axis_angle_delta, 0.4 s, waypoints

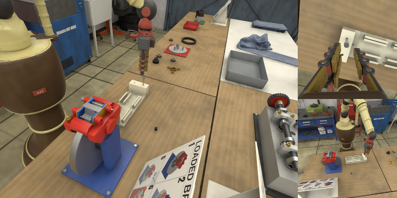R 521 430 162, -1 -1 -100, 65 -76 0, 26. Base. Camera 1060 -91 605, -51 56 -65, 69 72 7

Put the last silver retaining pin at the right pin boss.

position: 0.4 0.4 -3.5; rotation: 0.93 -0.34 0.15 0.6
base: 0.0 0.0 0.0
